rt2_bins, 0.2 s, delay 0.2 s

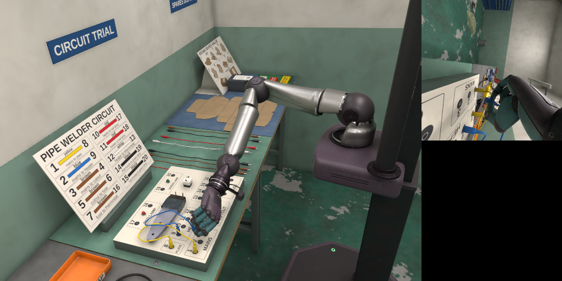R 390 511 872, 51 67 -54, -74 66 13, 0, tips 18 35 106, 19 55 108, 7 44 64, -10 43 57, -22 42 52. Base. Camera -59 1083 1591, 46 -73 -50, -86 -50 -7

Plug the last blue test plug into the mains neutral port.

0 128 128 125 128 128 128 254 128 128 128 128 128 128 128 128 128 128 128 128 128 128 128 128 128 128
